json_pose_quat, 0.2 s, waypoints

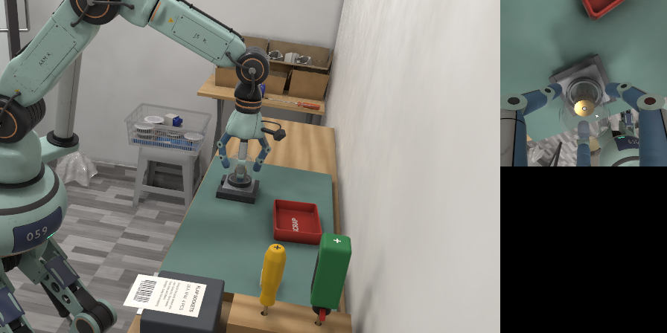R 469 240 88, 1 0 -100, -53 -85 -1, 67, tips 0 -41 147, 36 20 147, -36 21 146. Base. Camera 980 -694 606, -42 80 -43, 85 51 12
{"arm": {"position": [0.469, 0.240, 0.088], "rotation": [0.003, -0.962, 0.274, -0.005], "gripper": 0.067, "thumb": [0.000, -0.041, 0.147], "index": [0.036, 0.020, 0.147], "middle": [-0.036, 0.021, 0.146]}, "base": [0.000, 0.000, 0.000]}

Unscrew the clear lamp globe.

{"arm": {"rotation": [0.002, -0.914, 0.405, -0.006], "thumb": [0.000, -0.042, 0.147]}}
